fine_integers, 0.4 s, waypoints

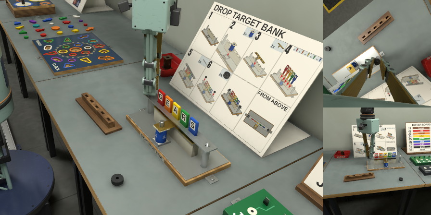R 452 -580 106, 0 0 -100, 67 75 0, 25. Base. Camera 81 -1218 506, 45 71 -54, 86 -51 6
45247,-58017,10642,-11179,-29326,3,2457,0,0,0

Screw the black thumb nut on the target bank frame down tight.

45288,-57959,10712,-20358,-23888,-14,0,3,-56,-1
